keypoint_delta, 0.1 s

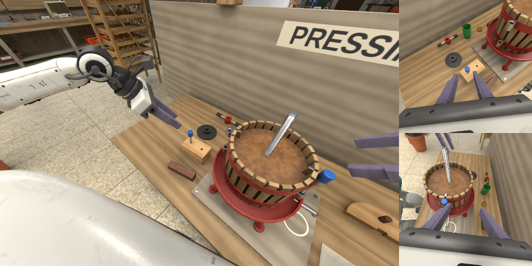R 338 235 155, -47 75 46, 70 0 71, 86. L -89 323 365, 53 82 21, 38 0 -93, 46. Base. Camera 530, 0 73 68, 100 0 0

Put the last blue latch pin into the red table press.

R510512549505505497506505496 L507526496503498500504498500 B500500500
